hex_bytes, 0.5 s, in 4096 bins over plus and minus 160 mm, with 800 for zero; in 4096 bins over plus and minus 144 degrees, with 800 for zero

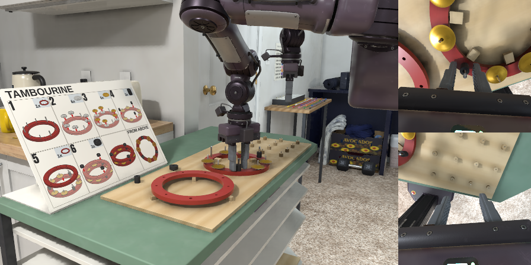R 315 138 1187, 0 100 0, 22 0 97, 51. L 111 297 909, 0 100 0, 88 0 47, 28. Base. Camera 334, 0 22 98, 100 0 0

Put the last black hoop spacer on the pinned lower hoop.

80080080080080080089580F7C06C1800800800BF2800800800
